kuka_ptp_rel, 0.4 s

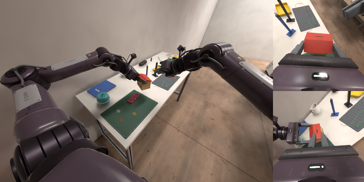R joints 96 -1 -75 60 -53 8 -68, 595 250 251, 23 78 -58, 75 -53 -41, 16. L joints -18 96 26 109 -45 13 -90, 569 345 180, 65 -39 -65, -51 -86 0, 93. Torso joints 654. Camera 124 55 522, 61 46 -65, 60 -80 0

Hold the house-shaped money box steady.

R: PTP_REL {A1 3.69, A2 7.49, A3 4.22, A4 7.47, A5 -5.97, A6 1.69, A7 3.12}
R: GRIP(56.2)
L: PTP_REL {A1 0.43, A2 -0.39, A3 -2.47, A4 -10.43, A5 0.50, A6 -2.19, A7 -0.39}
L: GRIP(83.3)
